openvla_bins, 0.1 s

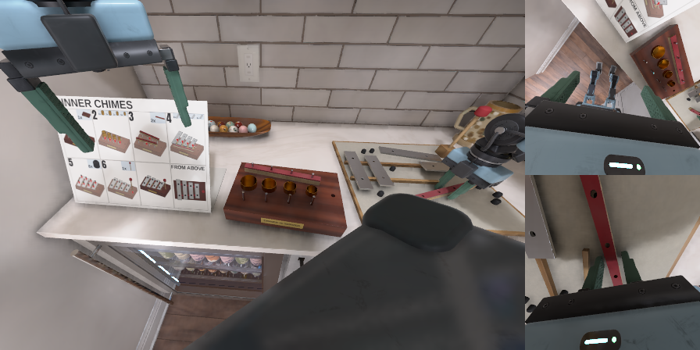R 560 46 531, 0 71 71, 27 68 -68, 32. L -166 -64 235, 0 71 71, 86 -36 36, 110. Base. Camera 439, 0 -71 -71

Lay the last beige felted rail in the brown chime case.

128 128 128 128 128 128 26 128 128 128 128 128 128 255 128 128 128
